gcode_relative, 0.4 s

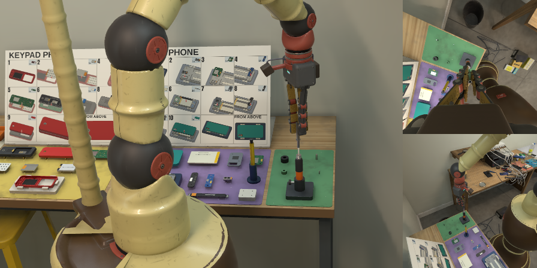R 516 144 199, -4 -5 -100, -25 -97 5, 7. Camera -351 -1052 1021, 39 78 -49, 87 -49 -10

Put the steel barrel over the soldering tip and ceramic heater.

G91 G1 X-0.9 Y0.3 Z-1.0 A2.6 B-0.8 C0.0 S0.0
